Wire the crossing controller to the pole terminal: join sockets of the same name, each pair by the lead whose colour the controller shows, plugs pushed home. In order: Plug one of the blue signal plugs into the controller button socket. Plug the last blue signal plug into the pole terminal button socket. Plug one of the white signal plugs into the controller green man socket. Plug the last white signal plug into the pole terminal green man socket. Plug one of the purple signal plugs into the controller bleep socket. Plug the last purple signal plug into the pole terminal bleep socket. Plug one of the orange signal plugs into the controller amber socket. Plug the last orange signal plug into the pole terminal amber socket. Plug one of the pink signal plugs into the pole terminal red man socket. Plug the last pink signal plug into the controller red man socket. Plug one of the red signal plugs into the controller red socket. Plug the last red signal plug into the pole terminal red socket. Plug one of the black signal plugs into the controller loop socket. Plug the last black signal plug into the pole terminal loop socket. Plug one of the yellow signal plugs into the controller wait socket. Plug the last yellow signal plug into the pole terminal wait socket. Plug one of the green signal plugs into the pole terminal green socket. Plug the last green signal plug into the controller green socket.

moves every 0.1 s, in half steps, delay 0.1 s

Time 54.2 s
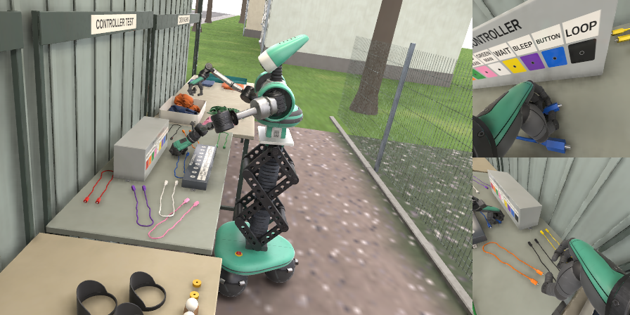C520 R448636877514595474412500452014t518526607i517567607m506543574r490540566l478540559e537623889 L438700764489596526593500538001t518465606i518442607m506455563r490458557l478459551e497619689

L504466500i505522484r499498499
L518438499
L532418501500498500500e501462472
L540408505500492500500e497460480
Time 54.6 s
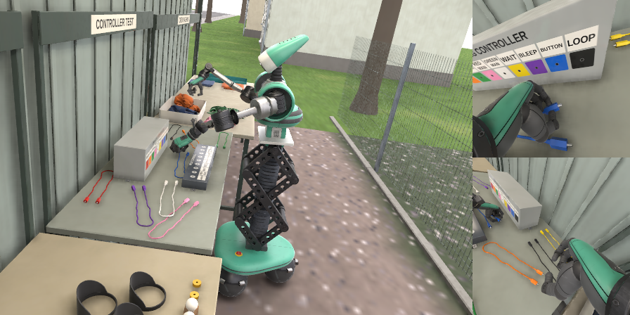C520 R448636877514595474412500452014t518526607i517567607m506543574r490540566l478540559e537623889 L439694764489596526593500538001t518465606i519442607m506455563r490457556l478458551e497617686

L540414511500480498500e492470498
L528442511502464494500e487490520
L512468512502450492500e481504545
L502484512502444492500e480512557
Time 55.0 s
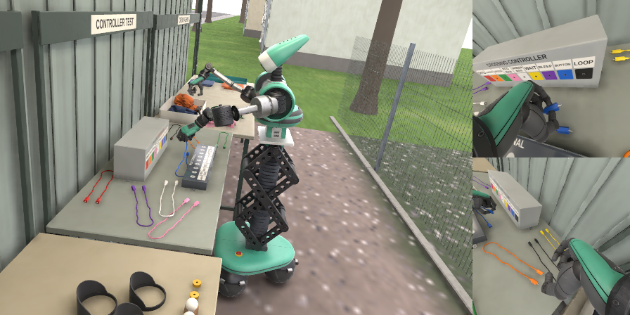C520 R448635876514595474412500452014t518526607i517567607m506543574r490540566l478540559e537623889 L446677765486596525586499550001t518465606i519442607m506455563r490457556l478458551e495611685

L498488512502444494500e482514559
L498492510502444494500e486518558
L496494510502444494500e488518560
L496498508502444492500e492518560
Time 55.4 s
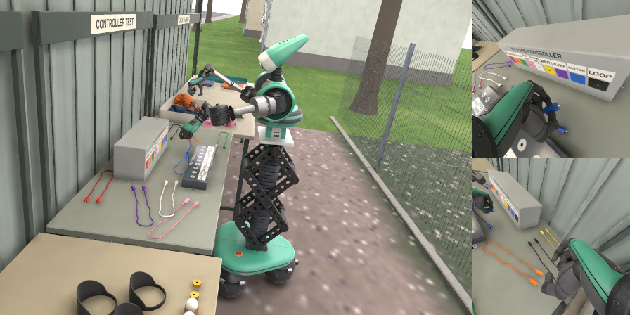C520 R448636877514595474412500452014t518526607i517567607m506543574r490540566l478540559e537623889 L446674768482596520555494583001t518465606i519442607m506455563r490457556l478458551e491615700

L494502508502444494500e494518558
L494502506502444494500e498516558
L494510506502446494500
L488526504502456494500
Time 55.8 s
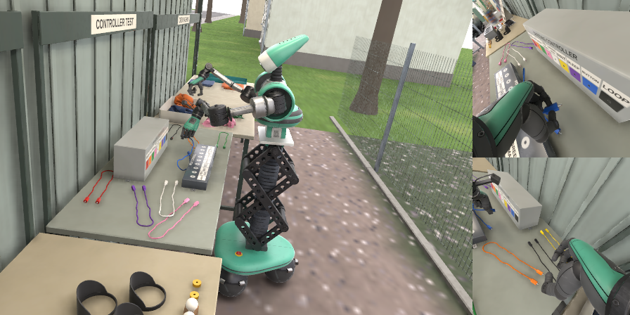C520 R448636877514595474412500452014t518526607i517567607m506543574r490540566l478540559e537624889 L445675769480597514522491597001t518465606i519442607m506455563r490457556l478458551e491617709

L482544503500470496500
L474534503500484498500
L472516501
L482504501
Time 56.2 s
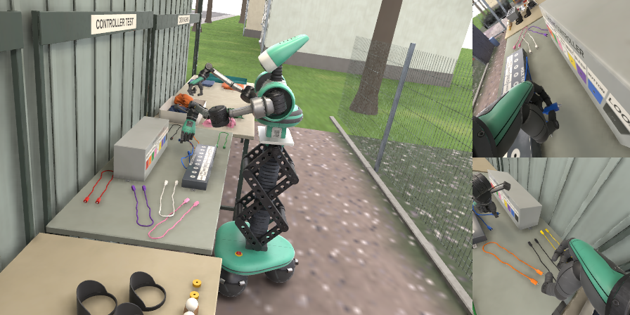C520 R448636877514595474412500452014t518526607i517567607m506543574r490540566l478540559e537623889 L441681770480598510498490599001t518465606i519442607m506455563r490457556l478458551e492621718

hold
hold
hold
hold
